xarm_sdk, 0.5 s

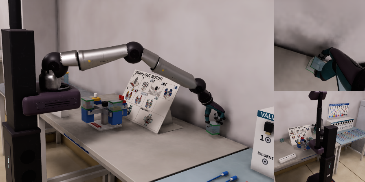R 760 -326 71, 0 0 -100, 96 -29 0, 37, tips 14 21 124, 23 73 125, 7 73 125, -10 40 60, -21 40 54. Base. Camera -446 -1329 589, 57 79 -23, 82 -58 3
arm.set_servo_cartesian([759.7, -326.2, 70.8, 179.8, -0.1, 73.3])
arm.set_gripper_position(326)
arm.move_thumb(14.3, 21.0, 124.2)
arm.move_index(23.4, 72.7, 125.2)
arm.move_middle(6.8, 72.9, 124.6)
arm.move_ring(-9.5, 39.7, 60.3)
arm.move_little(-20.6, 39.6, 54.2)
base.move(0.0, 0.0, 0.0)

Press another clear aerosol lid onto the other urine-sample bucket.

arm.set_servo_cartesian([755.5, -321.9, 205.6, 180.2, 0.1, 72.8])
arm.set_gripper_position(198)
arm.move_thumb(18.3, 55.0, 112.2)
arm.move_index(22.4, 54.7, 120.2)
arm.move_middle(6.0, 55.5, 118.7)
arm.move_ring(-9.5, 40.6, 57.4)
arm.move_little(-21.0, 40.6, 51.8)
base.move(-0.2, 0.1, 0.0)
